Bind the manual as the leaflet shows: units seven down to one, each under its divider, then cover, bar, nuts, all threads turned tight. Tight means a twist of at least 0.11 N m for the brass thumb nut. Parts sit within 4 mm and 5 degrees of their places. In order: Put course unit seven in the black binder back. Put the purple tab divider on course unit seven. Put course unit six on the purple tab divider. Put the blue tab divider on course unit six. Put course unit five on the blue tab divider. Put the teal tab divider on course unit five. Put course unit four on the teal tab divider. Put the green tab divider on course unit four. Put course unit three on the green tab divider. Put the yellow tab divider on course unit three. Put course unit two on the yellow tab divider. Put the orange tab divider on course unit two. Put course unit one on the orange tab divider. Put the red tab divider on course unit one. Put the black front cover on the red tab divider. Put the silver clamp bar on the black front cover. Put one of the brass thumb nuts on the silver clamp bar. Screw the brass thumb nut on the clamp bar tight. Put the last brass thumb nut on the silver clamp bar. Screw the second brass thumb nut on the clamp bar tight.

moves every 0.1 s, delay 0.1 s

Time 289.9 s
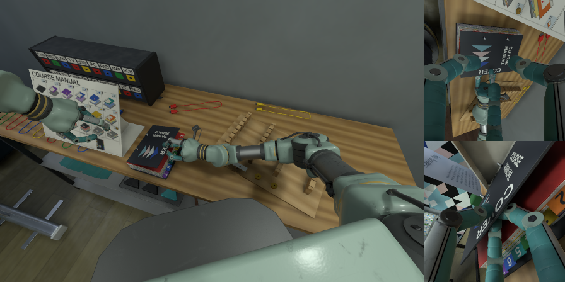C553 R453643354407520531519598494000t500490646i506504646m495504646e570601319 L408603343526589537455477586040t500528647i524486646m476486646e361555258 E487552

R503497497t500497499i503501499m497501499
R504497497t500492500i508503500m492504500
R508496496t500490500i509504500m490504500
R512496495t500494501
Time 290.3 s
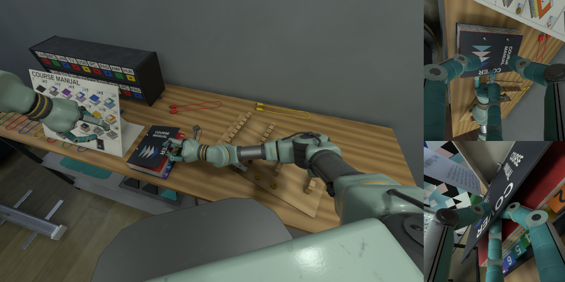C553 R454643354407520531519598494008t500486646i509507646m491507646e571601319 L408603343526589537455477586040t500528647i524486646m476486646e361555258 E487552

R517494493t500498500i505502500
R520493492
R522489492
R522484492
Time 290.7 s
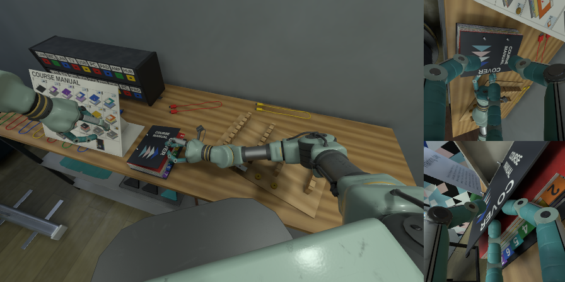C553 R458642352407520531519598494024t500480646i517510646m483510646e575600318 L408603343526589537455477586040t500528647i524486646m476486646e361555258 E487552

R519477493500500500500
R514474494
R509475495
R506480497
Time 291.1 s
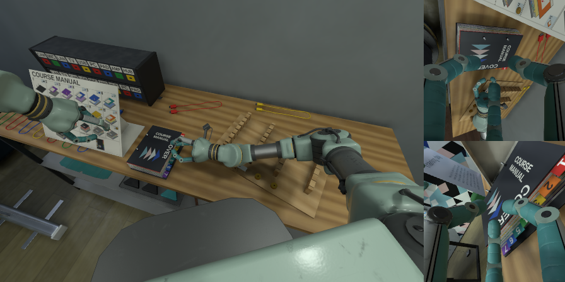C553 R464636350407520531519598494024t500480646i517510646m483510646e582595319 L408603343526589537455477586040t500528647i524486646m476486646e361555258 E487552

R503487497
hold
hold
hold
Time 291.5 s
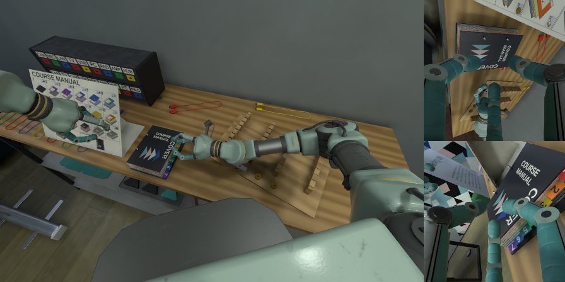C553 R466632350407520531519598494024t500480646i517510646m483510646e584591320 L408603343526589537455477586040t500528647i524486646m476486646e361555258 E487552

hold
B502503500
B507512500
B515524499
B523536499
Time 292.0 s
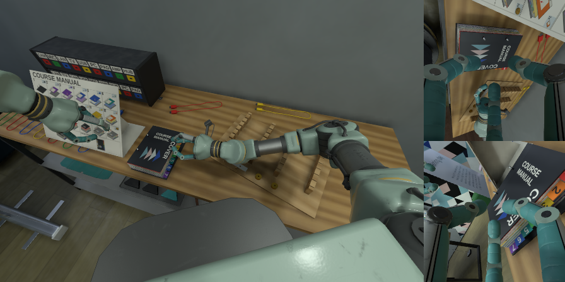C552 R465631350407520531519598494024t500480646i517510646m483510646e582591321 L408602343526589537455477586040t500528647i524486646m476486646e359555259 E487552

B529545499
B532552500
R498498499 B533554499
B532551499
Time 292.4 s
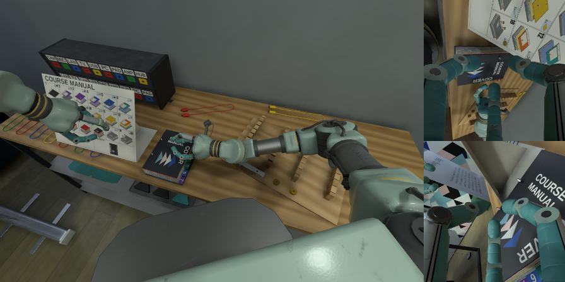C553 R465632350407520531519598494024t500480646i517510646m483510646e583591321 L407603344526589537455478586040t500528647i524486646m476486646e361555258 E487552

B529545499
B523536500
B516525499
B507512500
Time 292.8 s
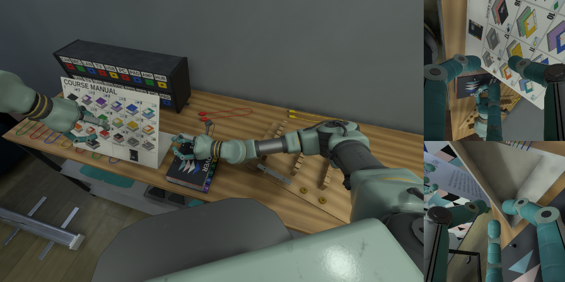C553 R467632349407520531520598494024t500480646i517510646m483510646e586591320 L409603343526589537455478586040t500528647i524486646m476486646e363555258 E487552

hold
hold
hold
hold
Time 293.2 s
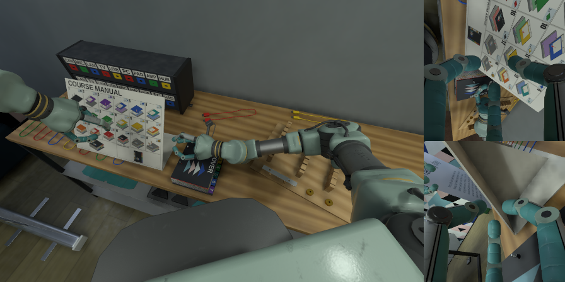C553 R467631349407520531519598494024t500480646i517510646m483510646e586591320 L409603343526589537455477586040t500528647i524486646m476486646e362555258 E487552

hold
hold
hold
hold
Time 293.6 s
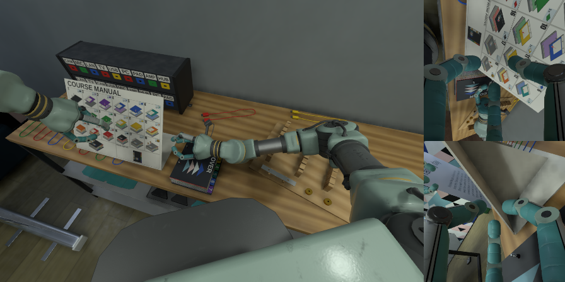C553 R466632350407520531519598494024t500480646i517510646m483510646e584591320 L408603343526589537455478586040t500528647i524486646m476486646e362555258 E487552

hold
hold
hold
hold
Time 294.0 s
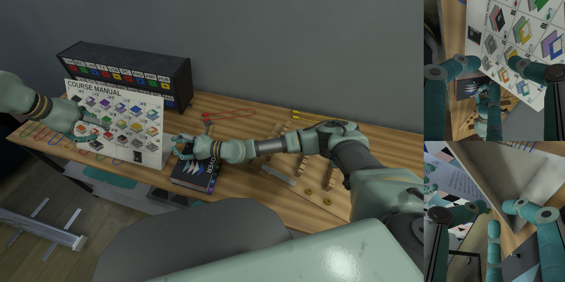C553 R466631350407520531519598494024t500480646i517510646m483510646e584591321 L408603343526589537455477586040t500528647i524486646m476486646e361555258 E487552

hold
Rt500498501i501501501m499501501
Rt500486505i512507505m488507505
Rt500468506i531518506m469518506
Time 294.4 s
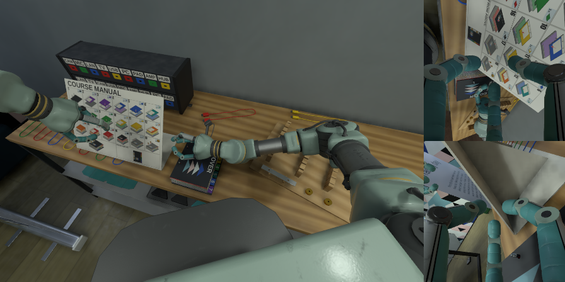C553 R466632350407520531519598494024t500480646i518510646m483510646e584591320 L408603343526589537455477586040t500528647i524486646m476486646e361555258 E487552

Rt500450501i545526501m455526501
Rt500454496i542524496m458524496
Rt500470495
Rt500484496
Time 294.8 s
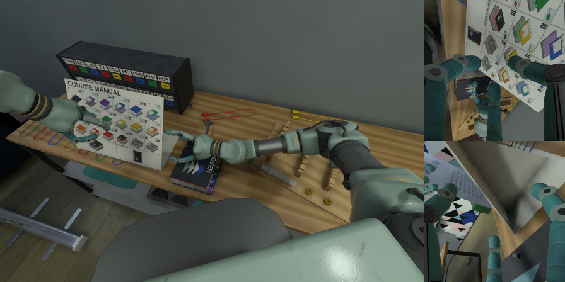C553 R466632350407520531519598494118t500432651i558534651m442533651e584591320 L408603343526589537455477586040t500528647i524486646m476486646e361555258 E487552

Rm495503498
Ri502501499
Rt500500499
R503496501499501500500t500509500i494497500m506496500
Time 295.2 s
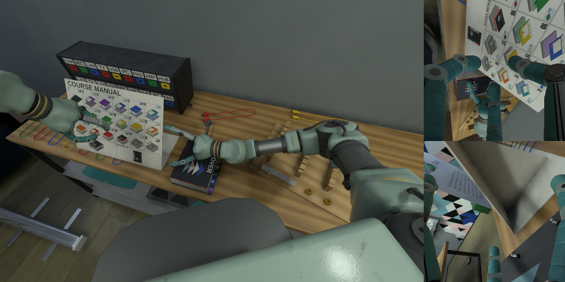C553 R466632350407520531519598494142t500417647i570541647m429541647e584591320 L408603343526589537455477586040t500528647i524486646m476486646e361555258 E487552

R507492505497504501500t500513500i490494500m510494500
R515486512494508502500t500512500i490494500
R523478520490513503500t500509500i491495499m508495499
R532473527486518503500t500506500i491495499m509495499
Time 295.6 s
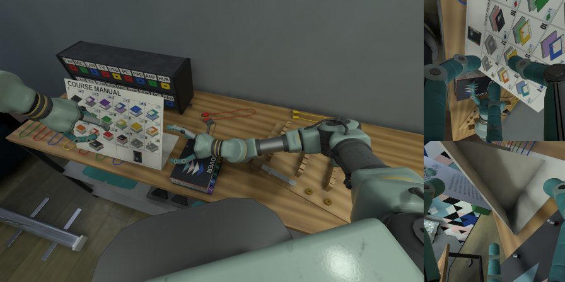C553 R467630351408520533518598491126t500429647i561536647m438535647e585589321 L408603343526589537455477586040t500528647i524486646m476486646e361555258 E487552

R539471532482522503500t500505500i491494500m509495500
R544475533480524503500t500505500i490494500m510495500
R548481532479526502500t500507500i489494500m510494500
R551487529479526501500t500508500i490494500m510494500
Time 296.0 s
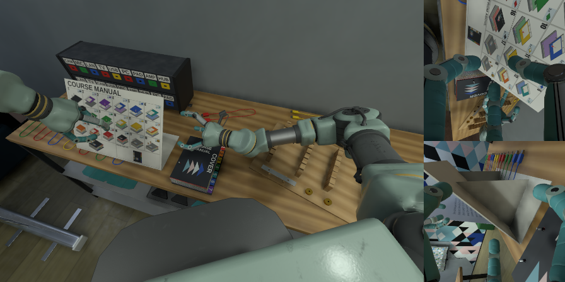C553 R478622361416524549511595471105t500436647i551529647m448530647e592580322 L408603343526589537455477586040t500528647i524486646m476486646e361555258 E487552

R553492525479526500500t500508500i490494499m510494500
R555497520479526499500t500508500i490494494m510494496
R556501515479526499500t500508500i490494491m510494492e518474495
R557506509479526497500t500508500i488493488m511494488e517474495
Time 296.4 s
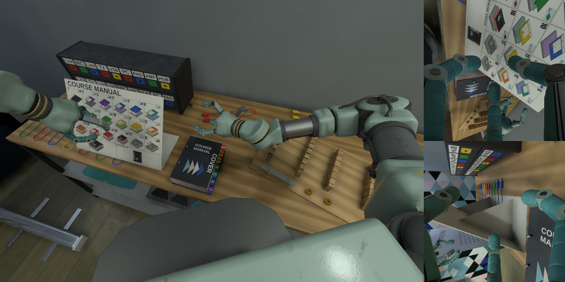C553 R495619371432537563498586448079t500446647i538522645m461523646e599570321 L408603343526589537455477586040t500528647i524486646m476486646e361555258 E487552

R558509504478525496500t500510496i495497493m510495489e517473494
R558512497477524495500t500512492i497498495m504498494
R558514491477524495500t500512489i498499498m503498497
R558516484476523494500t500512490i501500500m499500500
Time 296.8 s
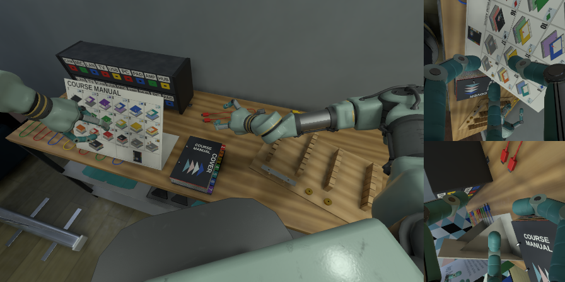C553 R514622373452554569483571432054t500458643i528516634m473516634e605562318 L408603343526589537455477586040t500528647i524486646m476486646e361555258 E487552

R556517478475522494500t500510497i493496496m507496496
R554517471475521493500t500496503i499500499m501499499
R552518464474520493500t500498501
R550518458473519493500t500500496i502501501
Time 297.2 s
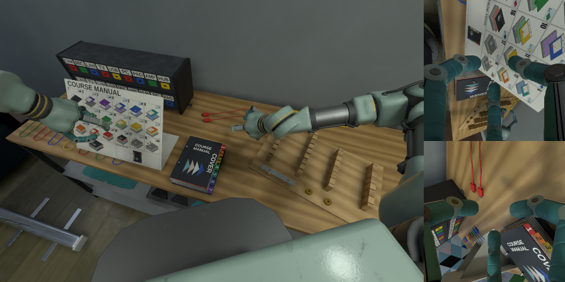C553 R532628367472574561469553421041t500469637i524514632m476514631e611556314 L408603343526589537455477586040t500528647i524486646m476486646e361555258 E487552

R548518452472517493500t500507495i493496497m506497497
R545517447471516493500t500500499i500500501m499501501e512486489
R541517442471514493500t500502498i497498499m503499499e511487490
R537516440471513493500t500499499i504502502m496502502e511494489
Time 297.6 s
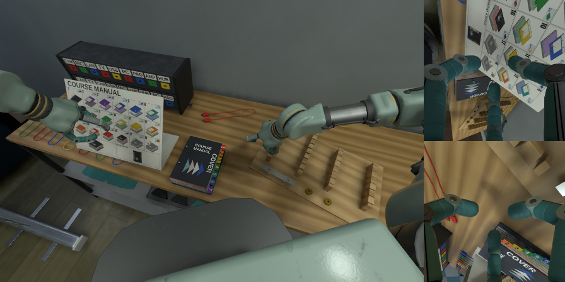C553 R548635353488591540456532416038t500471634i522513631m478513631e616552310 L408603343526589537455477586040t500528647i524486646m476486646e361555258 E487552

R532516440472511494500t500501499e511502488
R526514446475509495500
R519511457480507497500
R512507470487505498500
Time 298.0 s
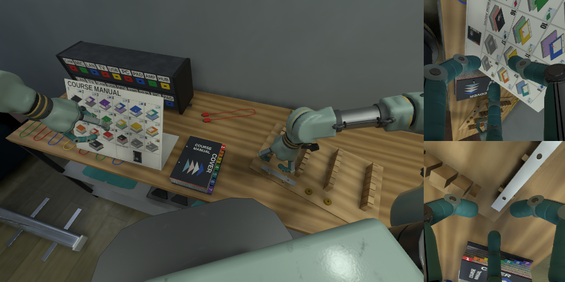C553 R560641334498599512446509416043t500470633i526515633m474515632e620551305 L408603343526589537455477586040t500528647i524486646m476486646e361555258 E487552

hold
R503501492497501499500
hold
hold
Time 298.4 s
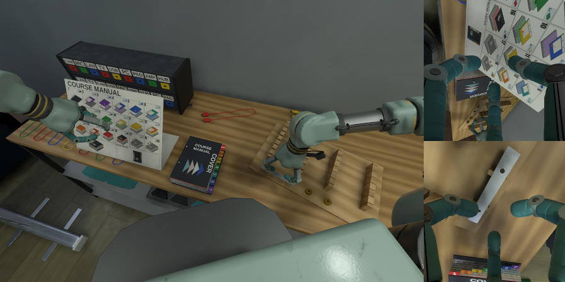C553 R563643326500600501443500418044t500470633i526515633m474515632e621552304 L408603343526589537455477586040t500528647i524486646m476486646e361555258 E487552

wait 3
R499499500
R499500500
hold
hold
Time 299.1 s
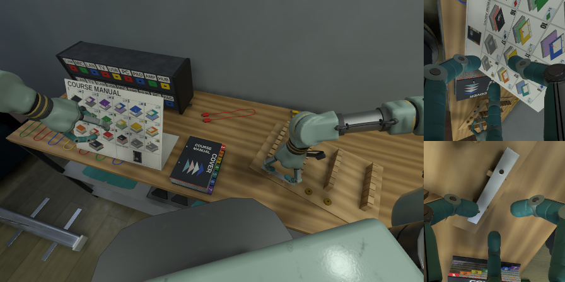C553 R563643326500600500443500418044t500470633i526515633m474515632e621552304 L408603343526589537455477586040t500528647i524486646m476486646e361555258 E487552

hold
R500502499t500498500i501501500m499501500
R500505499
R501512499
R501517498
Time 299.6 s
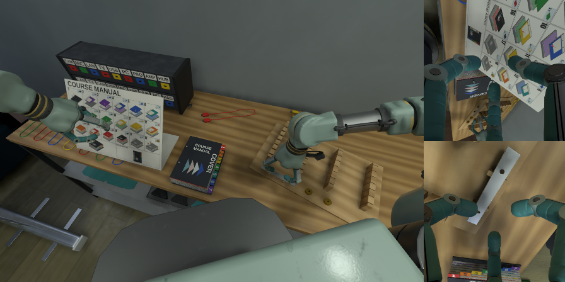C553 R563644326500600500443500418045t500469633i527515633m473515632e621552304 L408603343526589537455477586040t500528647i524486646m476486646e361555258 E487552

R501522498
R501524498
R501524499
R501521499
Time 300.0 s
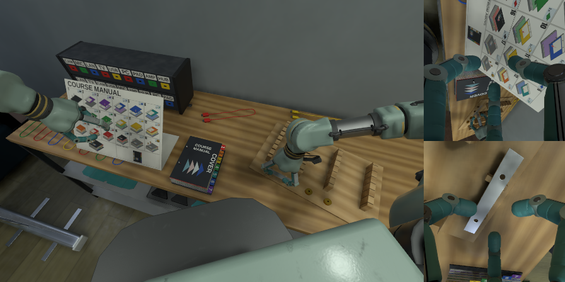C553 R563651326500600500443500418046t500468633i527516633m473516632e620555306 L408603343526589537455477586040t500528647i524486646m476486646e361555258 E487552

R501517499
R501513499
R500509499
R500505499
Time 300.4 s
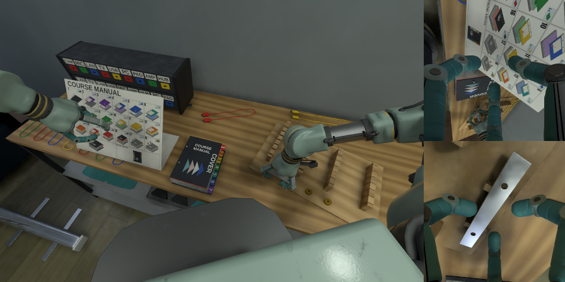C553 R563657326500600500443500418046t500468633i527516633m473516632e618559307 L408603343526589537455477586040t500528647i524486646m476486646e361555258 E487552

R500502499
hold
hold
hold
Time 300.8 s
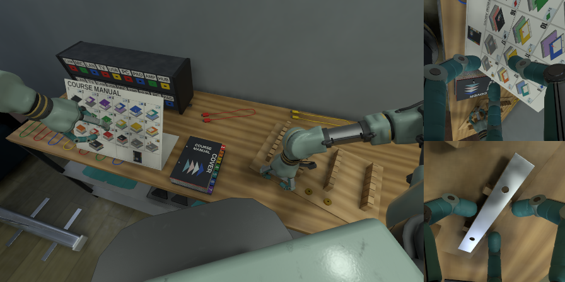C553 R563659326500600500443500418046t500468633i527516633m473516632e618560307 L408603343526589537455477586040t500528647i524486646m476486646e361555258 E487552

Rt500504500i495497500m504498500
hold
Rm504497500
R500499499t500506500i495497500m504497500
Ri495497500m504497500
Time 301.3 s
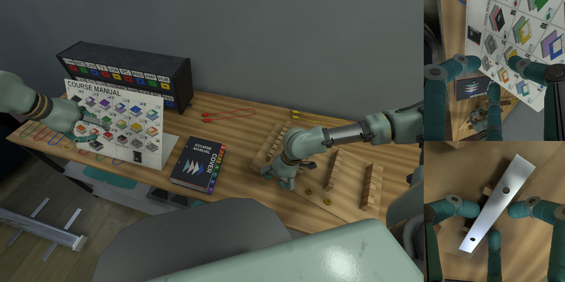C553 R563659326500600500443500418037t500472633i522513633m477513632e618560307 L408603343526589537455477586040t500528647i524486646m476486646e361555258 E487552

Rt500505500i495497500m504498500
Rt500503500i495497500m504498500
Rt500498500i499499500m504498500
Rm504497500
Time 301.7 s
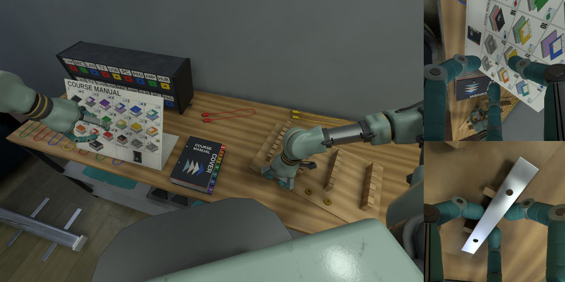C553 R563659326500600500443500418027t500477633i517510633m481511633e618560307 L408603343526589537455477586040t500528647i524486646m476486646e361555258 E487552

Ri501500499m504497500
Rm504497500
Rm505497500
Rt500503499i499499499m501499499
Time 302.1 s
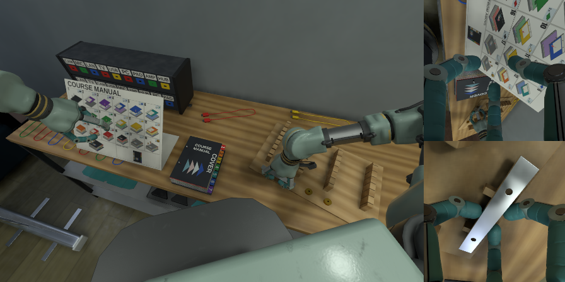C553 R563659326500600500443500418026t500474633i518510633m485508633e618560307 L408603343526589537455477586040t500528647i524486646m476486646e361555258 E487552

Rt500505498i496497498m503499497
Rt500507497i493496497m504497496
Rt500507497i493496496m505496496
Rt500507497i494496497m505495497
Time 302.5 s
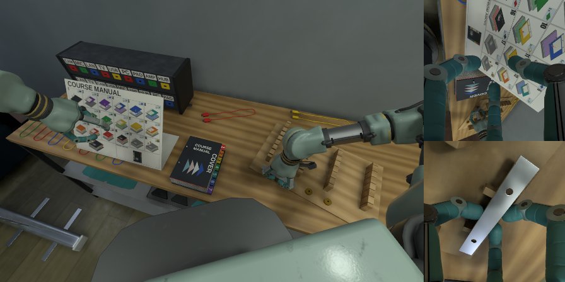C553 R563659326500600500443500418020t500477632i514509631m488508631e618560307 L408603343526589537455477586040t500528647i524486646m476486646e361555258 E487552

Ri496497498m505497498
Rt500503500i497498500m504498499
Rt500503500i497498499
Rt500503500i497498500m503498500
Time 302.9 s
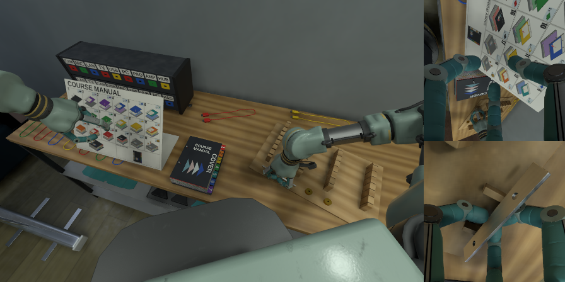C553 R563659326500600500443500418007t500483630i509505629m493504629e618560307 L408603343526589537455477586040t500528647i524486646m476486646e361555258 E487552

Rt500503499i497498499m503498499
hold
Rt500498501i502502501m497502501
Rt500490502i511507503m487508503
Rt500485504i517510503m481512503
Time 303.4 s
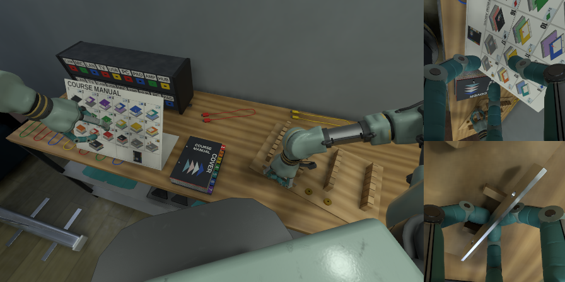C553 R563659326500600500443500418004t500485630i508504629m494503629e618560307 L408603343526589537455477586040t500528647i524486646m476486646e361555258 E487552

Rt500487503i515509502m483510502
hold
R500498499
R500496499t500499499i502501500
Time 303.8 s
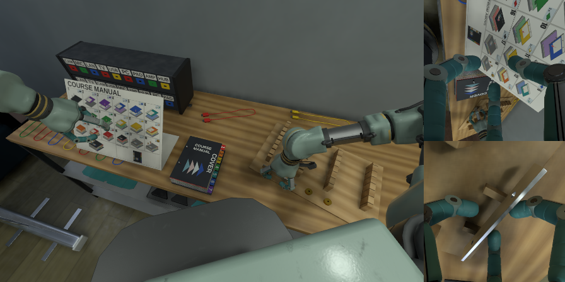C553 R563659326500600500443500418042t500470634i525514632m475514632e618560307 L408603343526589537455477586040t500528647i524486646m476486646e361555258 E487552

R500492499
R500485499
R500480499
R500476499
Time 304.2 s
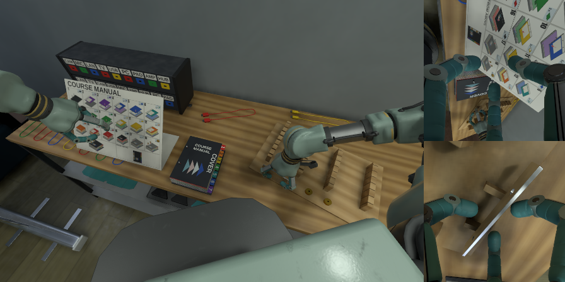C553 R563656326500600500443500418044t500470633i526515632m474515632e618559307 L408603343526589537455477586040t500528647i524486646m476486646e361555258 E487552

R500475499
R500478499
R500483499
hold
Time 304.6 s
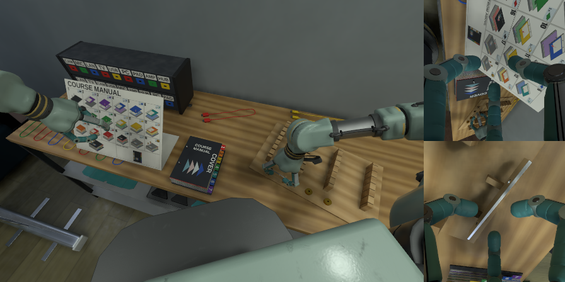C553 R563650326500600500443500418044t500470633i526515632m474515632e620555305 L408603343526589537455477586040t500528647i524486646m476486646e361555258 E487552

hold
hold
R500498499
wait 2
R501501499500501500500t500503500i498499500m502499500
R501504499500502500500
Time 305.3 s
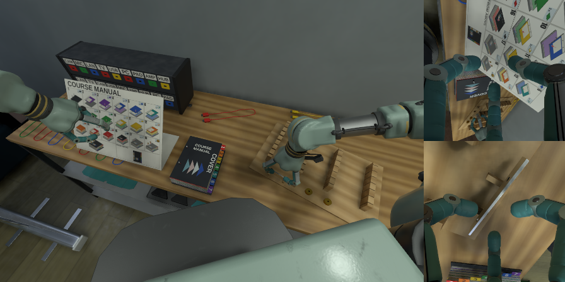C553 R563647326500600500443500418044t500470633i526515632m474515632e621554304 L408603343526589537455477586040t500528647i524486646m476486646e361555258 E487552

R502508499500504500500t500502500i499500500m501500500
R501511499500505500500t500504498i495497498m504498498
R502513500500505500500t500500499i500499500m500500501
R501513500500504500500t500503498i496497498m504497498
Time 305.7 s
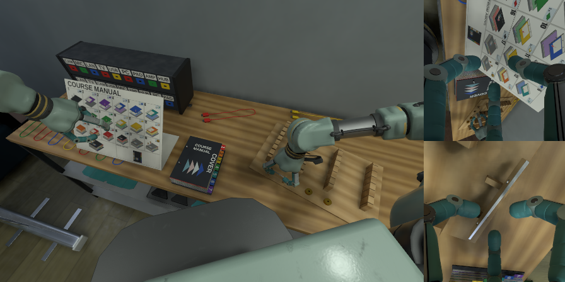C553 R564650326500600500440500420039t500473632i524514632m476514632e621555305 L408603343526589537455477586040t500528647i524486646m476486646e361555258 E487552

R501512499500503500500t500499501i501501501m499500501
R500510499i501501501
R501507499
R500504499
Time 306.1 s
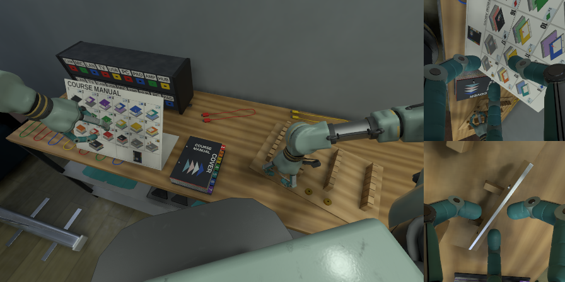C553 R564654326500600500437500422036t500474632i523513632m477513632e620557305 L408603343526589537455477586040t500528647i524486646m476486646e361555258 E487552

R500502499
hold
hold
hold
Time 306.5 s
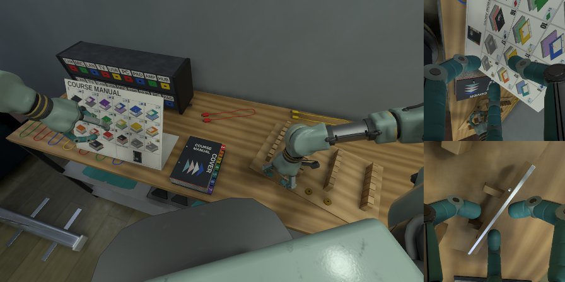C553 R564655326500600500437500423037t500473632i523513632m477513632e619558306 L408603343526589537455477586040t500528647i524486646m476486646e361555258 E487552

Rt500504500i497498500m503498500
Rt500505500i496498500m504498500
Ri496498500m504498500
Rt500503500i496498500m504498500
Rt500503500i496498500m504498500
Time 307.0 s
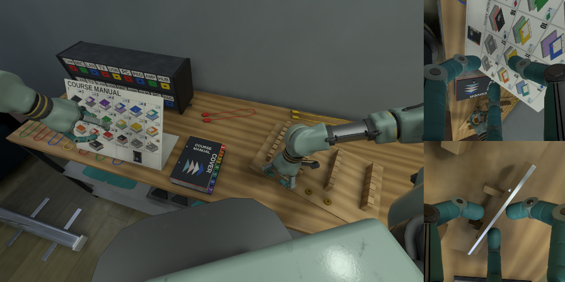C553 R564656326500600500437500423030t500478632i520512632m480512632e619558306 L408603343526589537455477586040t500528647i524486646m476486646e361555258 E487552

Ri496497500m504498500
Rt500503500i496497500m504498500
Rt500503500i496497500m504498500
Rt500504500i496498500m504498500
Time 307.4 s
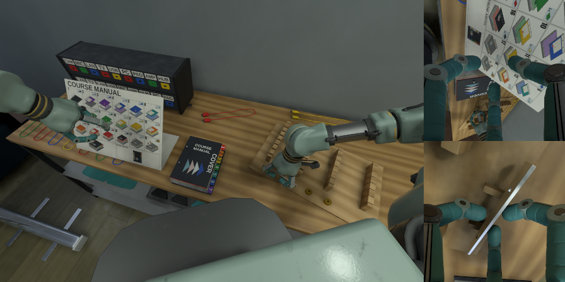C553 R564656326500600500437500423021t500481632i516509633m484509632e619558306 L408603343526589537455477586040t500528647i524486646m476486646e361555258 E487552

Rt500504500i496498500m504498500
Rt500504500i496498500m504498500
Rt500504500i496498500m504497500
Rt500504500i496498500m504497500
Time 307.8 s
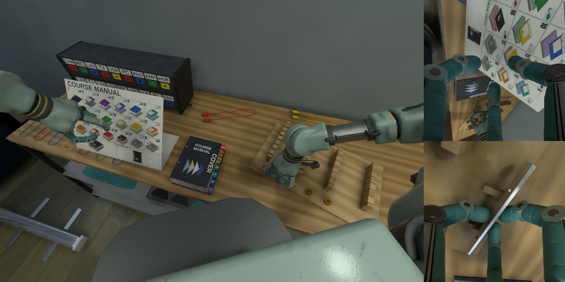C553 R564656326500600500437500423011t500485633i511506633m488507632e619558306 L408603343526589537455477586040t500528647i524486646m476486646e361555258 E487552

Rt500504500i496497500m504497500
Rt500499500i500499500m504497500
Rt500501498i498499498m502499498
Rt500504497i496497496m503498496
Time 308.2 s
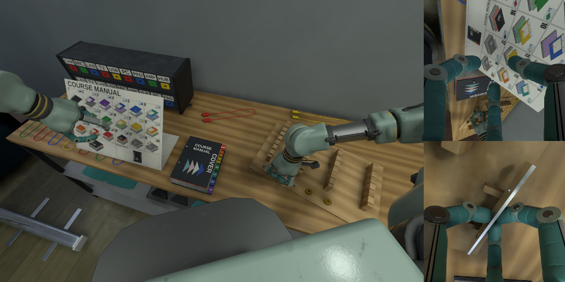C553 R564655326500600500437500423005t500488633i508505633m492505633e619558306 L408603343526589537455477586040t500528647i524486646m476486646e361555258 E487552

Rt500507496i493496495m505497495
Rm505496496
hold
Ri494496495
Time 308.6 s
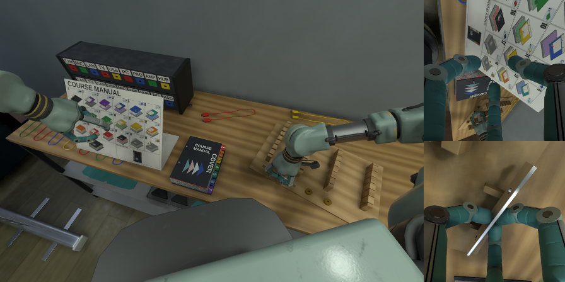C553 R564656326500600500437500423003t500489632i507505632m493505632e619558306 L408603343526589537455477586040t500528647i524486646m476486646e361555258 E487552

hold
hold
R500497499
R500495499
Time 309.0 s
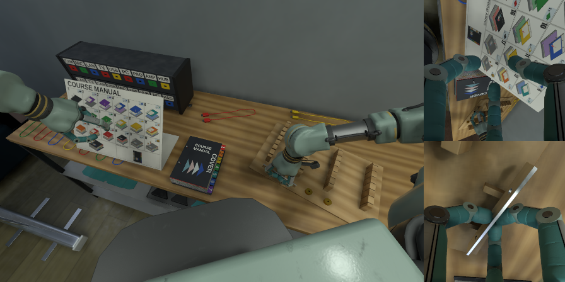C553 R564656326500600500437500423003t500489632i507505632m493505632e619558306 L408603343526589537455477586040t500528647i524486646m476486646e361555258 E487552

R500491499
R500487499
R500480499
R500474499
